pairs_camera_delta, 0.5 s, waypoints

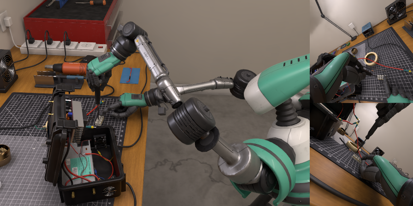R -143 61 1132, -55 70 45, -83 -43 -34, 0, tips 33 78 94, 29 112 121, 5 40 64, -10 37 59, -22 37 55. L -187 -51 985, -12 82 56, 95 -8 32, 2, tips 16 -37 124, 15 -63 125, 7 -45 63, -10 -42 56, -22 -42 51. Camera 685, 3 -83 -56

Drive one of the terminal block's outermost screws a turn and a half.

R: position x=+0 y=+1 z=+1 rotation rx=+0.1 ry=+0.2 rz=-0.3 thumb thumb_x=-1 thumb_y=+0 thumb_z=+0 index index_x=-1 index_y=-7 index_z=+2 middle middle_x=+0 middle_y=+0 middle_z=+0 ring ring_x=+0 ring_y=+0 ring_z=+0 little little_x=+0 little_y=+0 little_z=+0 | L: position x=-1 y=+7 z=+5 grip=-2 thumb thumb_x=+2 thumb_y=-18 thumb_z=-7 index index_x=+3 index_y=+19 index_z=-7 middle middle_x=+0 middle_y=+1 middle_z=+1 ring ring_x=+0 ring_y=+0 ring_z=+0 little little_x=+1 little_y=+0 little_z=+1
